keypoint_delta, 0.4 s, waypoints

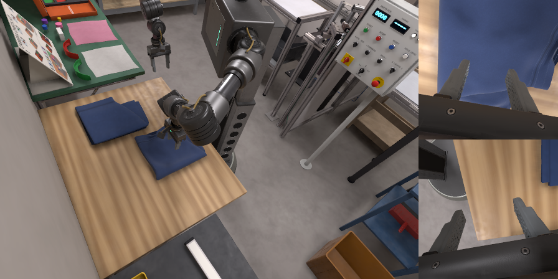R -109 846 1083, 16 97 -21, -82 1 -58, 70. L -1 938 672, -2 100 2, -59 -3 81, 53. Base. Camera 1048, 14 79 60, 98 -18 0

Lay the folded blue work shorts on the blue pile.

R500500500 L540514456490495513489505513 B500500500
